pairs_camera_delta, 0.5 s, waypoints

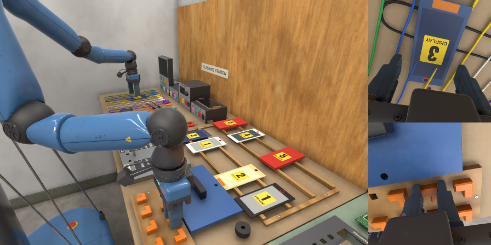R -25 213 473, 3 91 42, 41 37 -83, 23. L -319 -189 1342, 2 91 41, 61 32 -73, 78. Base. Camera 405, -2 -91 -42

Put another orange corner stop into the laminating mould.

R: position x=-4 y=-52 z=+31 rotation rx=-0.5 ry=-13.9 rz=-6.0 grip=-11 | base forward=+0 left=+0 turn_left=+0.0
